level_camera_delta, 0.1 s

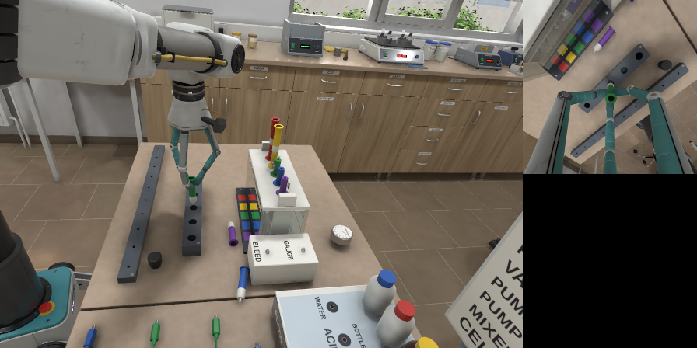R -118 417 570, 0 100 0, -92 0 -40, 11, tips 0 -10 199, 12 7 199, -10 6 199. Base. Camera 526, 6 55 83, 100 -10 0

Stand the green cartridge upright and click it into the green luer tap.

R500495499499500500489t500510497i487493495m513492495 B500500500
